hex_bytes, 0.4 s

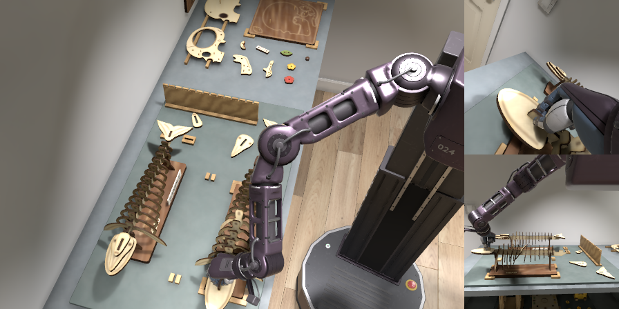R -28 1127 406, -5 100 1, -96 -5 26, 0, tips 11 32 104, 18 45 106, 6 46 105, -8 34 48, -18 34 44. Base. Camera 1289, 0 81 58, 100 0 0

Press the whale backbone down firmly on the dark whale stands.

80A8127BA800800800FFF800800800800800800800800800800800800800800800800800800
